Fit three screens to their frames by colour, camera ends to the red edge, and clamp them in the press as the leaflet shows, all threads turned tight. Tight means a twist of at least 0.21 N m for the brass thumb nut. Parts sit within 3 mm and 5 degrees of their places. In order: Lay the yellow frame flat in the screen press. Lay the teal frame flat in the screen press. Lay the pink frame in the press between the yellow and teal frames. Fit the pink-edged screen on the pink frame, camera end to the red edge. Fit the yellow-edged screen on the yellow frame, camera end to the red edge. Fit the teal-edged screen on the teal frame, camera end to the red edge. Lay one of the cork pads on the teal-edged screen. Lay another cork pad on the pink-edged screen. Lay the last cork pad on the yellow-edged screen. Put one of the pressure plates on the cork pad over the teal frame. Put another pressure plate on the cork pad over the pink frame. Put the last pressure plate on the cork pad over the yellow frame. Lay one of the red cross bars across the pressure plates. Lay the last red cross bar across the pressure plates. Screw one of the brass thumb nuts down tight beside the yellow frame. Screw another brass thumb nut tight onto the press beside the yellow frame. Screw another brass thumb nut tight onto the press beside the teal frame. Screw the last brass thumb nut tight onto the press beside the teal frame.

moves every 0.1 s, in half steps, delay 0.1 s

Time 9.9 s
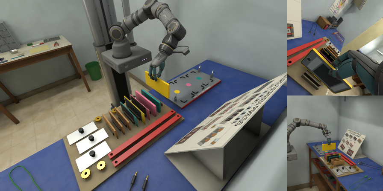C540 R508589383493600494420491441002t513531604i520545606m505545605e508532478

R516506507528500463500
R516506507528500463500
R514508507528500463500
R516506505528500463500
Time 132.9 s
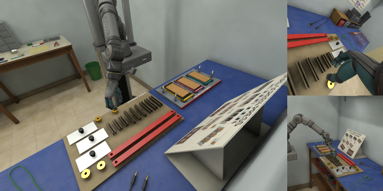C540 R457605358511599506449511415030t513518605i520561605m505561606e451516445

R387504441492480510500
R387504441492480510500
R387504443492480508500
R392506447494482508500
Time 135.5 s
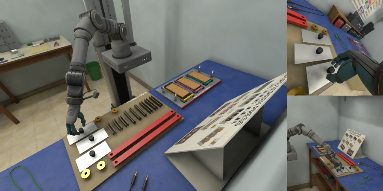C540 R421620340500600501469501405030t513518605i520561605m505561606e433536434

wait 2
Rt500503500i500498500m500496500
Rt500506500i500496500m500494500
Ri500496500
Rt500505500i500496500m500494499
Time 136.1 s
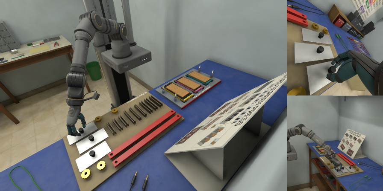C540 R421620340500600501469501405023t513522605i520558605m505557606e433536434

Rt500504500i500496500m500494500
Rt500505500i500496500m500494500
Rt500500499i500496500m500500499
Ri500496500m500501499
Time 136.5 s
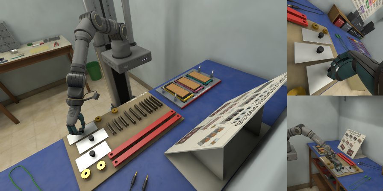C540 R421620340500600501469501405016t513525605i520553605m505553606e433536434

Rt500500499i500495500
Rt500504500i500499500m500497500
Rt501510498i499498499m500495499
Rt501511497m500495498
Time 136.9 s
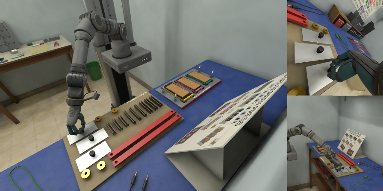C540 R421620340500600501469501405014t513525605i520551605m505552606e433536434

Rt501511497i499496499m500495498
Rt501511497i499495499
Ri499495498m500494497
hold
R502494500
R502474500
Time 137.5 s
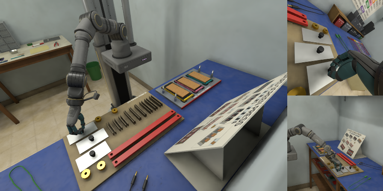C540 R421620340500600501469501405013t513526604i520551605m506552605e433536434

R504448502
R512424509498496500500e493456526
R531416519498492500500e496444536
R562434535500482500500t501512497m499494498e506438540
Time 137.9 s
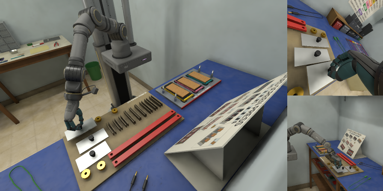C540 R423610341500600500471500404013t513526604i520551605m506552605e433529438

R588462550500474500500t501514495i499494498m499493497e518436541
R609486561502468500500t501515495m499492497
R615494567502468500500i499493498
R617496567502466500500
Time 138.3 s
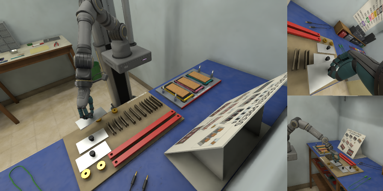C540 R439605351500600500487500401012t513527604i520551605m505553605e437519445

R617498567502466500500
R617498567502466500500
R615498567502466500500
R615498567500466498500
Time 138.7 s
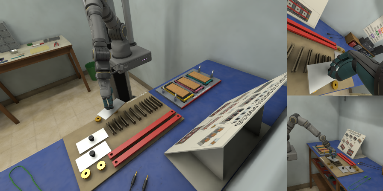C540 R459604363499600500507500400012t513527604i520551605m505552605e443512451

R615498567500466498500
R615498567500468500500
R615498567502468500500
R617498565502466500500
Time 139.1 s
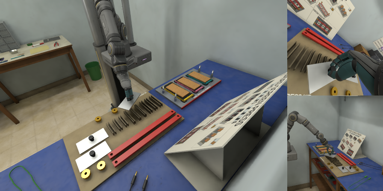C540 R480604374499600500527500404012t513527604i520551605m505552605e449508456

R615498565502466500500
R615498565500466500500
R615498567500468500500
R615496567500468500500e524498507
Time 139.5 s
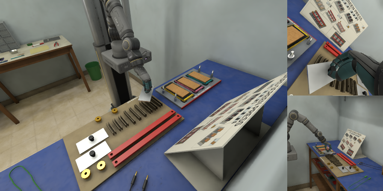C540 R500604386499600500546500411012t513527604i520551605m505552605e455506459

R613498567502466500500e522500501
R613498565502466498500e522504497
R613498565502466498500e530506497
R615498565500468500500e532508495
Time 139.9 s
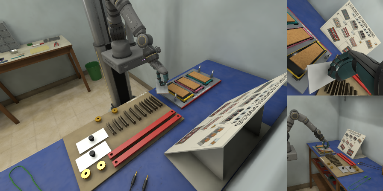C540 R520603398500600500563501422012t513527604i520551605m505552605e460506459

R613496567500468500500e534510491
R615496565500466500500t500514496
R613496567500466498500
R613496565500466498500
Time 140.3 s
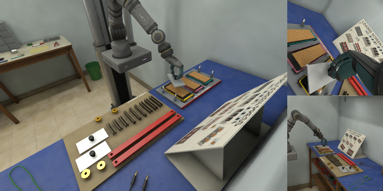C540 R540603409499600500577501437012t513527604i520551605m505552605e466508457

R613496565500468498500
R613498565500466500500
R613498565500466500500
R611502565500466500500
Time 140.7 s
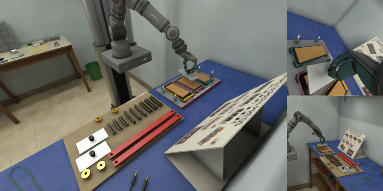C540 R560603421499600500589501453012t513527604i520551605m505553605e474514453

R605510561500470498500
R578530547500478498500
R549546530500486498500
R521548511
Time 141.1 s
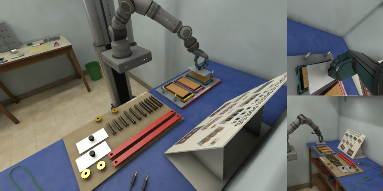C540 R575607430499600500594501467012t513527604i520551605m505553605e483521450

R506536504
R500522500
R498512498
hold
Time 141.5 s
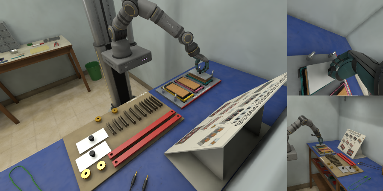C540 R576613430499600500595501468012t513527604i520551605m505553605e486524450

R498500498
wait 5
R498498498
hold
hold
R498498500
hold
hold
R498502498500496500500
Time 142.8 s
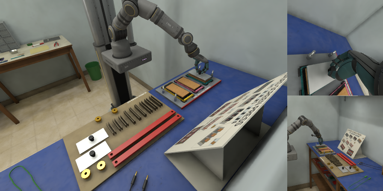C540 R576613430499600500595501468012t513527604i520551605m505553605e486524450

R498508498500494500500
R498512498
R498512498
hold
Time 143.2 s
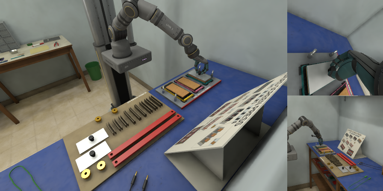C540 R576615430499600500596501471012t513527604i520551605m505553605e486525449

hold
hold
Rt500511496i499495498m500493497
Rt500504499i500498499m500498499
Rt500499500i500501500m500501500
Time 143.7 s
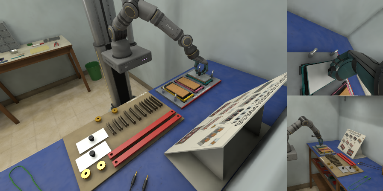C540 R576615430499600500596501471013t512526604i520551605m505553605e486525449

Rt500499500i500502500
Rt500498500i500502500m500502500
Rt500498500i500502500m500502500
Rt500494500i500505500m500506500
Rt500494500i500507501m500506500
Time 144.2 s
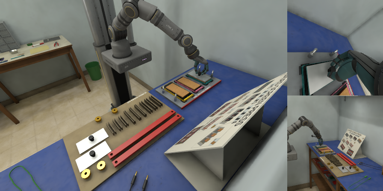C540 R576615430499600500596501471020t512523605i520555605m505556605e486525449

hold
hold
Ri500501500m501500500
hold
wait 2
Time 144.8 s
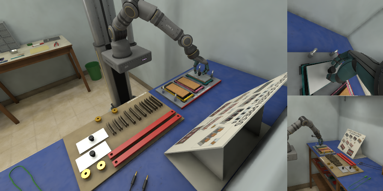C540 R576615430499600500596501470029t512518605i520560606m506560605e486525449

R500498498
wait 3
R498472500e484496493
R498446500e474486493
R498428500e470480497
R500434500
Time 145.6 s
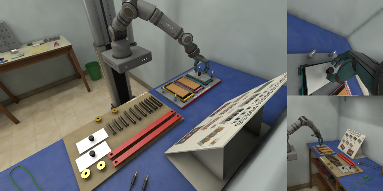C540 R576610430499600500595501470029t512518605i520560606m506560605e482523448

R500456500
hold
hold
hold
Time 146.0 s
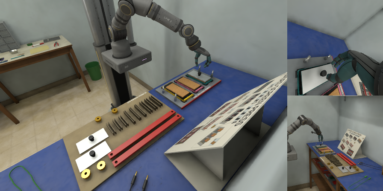C540 R576603430499600500596501470029t512518605i520560606m506560605e480522449

B500499500
B500492500
B501478500
B501462500
B501449500
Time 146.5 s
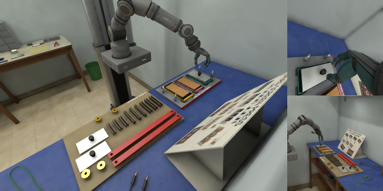C540 R572603427499600499596501471029t512518605i520560606m506560605e474522444

B501441500
B502439499
B502443499
B501453500
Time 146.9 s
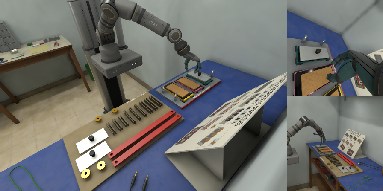C540 R553603412499600500595501470029t512518605i520560606m506560605e456522429

B500466500
B500483500
hold
hold
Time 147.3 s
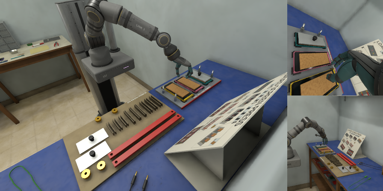C540 R543602405500600500595500470029t512518605i520560606m506560605e449522424

hold
hold
hold
hold
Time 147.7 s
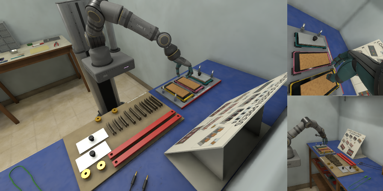C540 R544603405499600500596501470029t512518605i520560606m506560605e449522424

R477500485500508500500
R452500466500518500500
R422502445500528500500
R403502432500534500500
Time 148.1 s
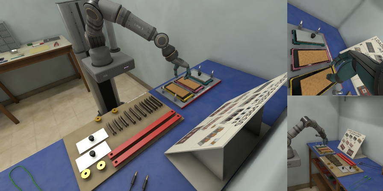C540 R537603401499600500593500462029t512518605i520560606m506560605e446518426

R391504425500540500500
R386502421500542500500
R386504421500542500500
R388504421500542500500
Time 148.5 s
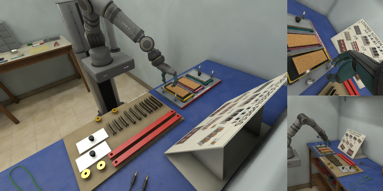C540 R518604388500600500581500441029t512518605i520560606m506560605e439511431

R388504421500542500500
R388504423500542502500
R388502421500540502500
R388504421500540502500
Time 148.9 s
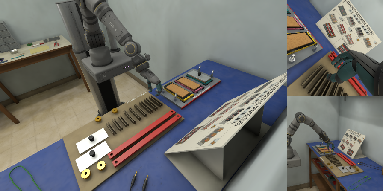C540 R499604374500600500564500423029t512518605i520560606m506560605e435508434

R386504421500542500500e476498495
R386504423500542500500
R386502421500542500500
R388502421500542500500
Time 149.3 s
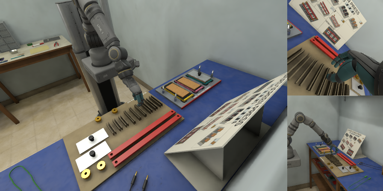C540 R479605360500600500543500409029t512518605i520560606m506560605e431508432

R388504421500542500500
R388504421500542500500
R388504421498540500500
R388504423498540500500
